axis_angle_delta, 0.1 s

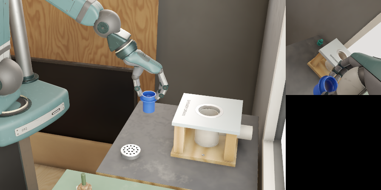R 471 188 146, 0 0 -100, 92 38 0, 36, tips 15 22 124, 21 72 125, 4 73 125. Camera 997 -630 645, -49 74 -46, 83 55 0

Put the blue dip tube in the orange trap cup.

position: 3.4 1.1 3.5; rotation: -0.08 0.23 -0.97 0.3; gripper: 2.1; thumb: 0.0 0.8 -0.2; index: 0.0 -0.5 -0.1; middle: 0.0 -0.2 -0.1
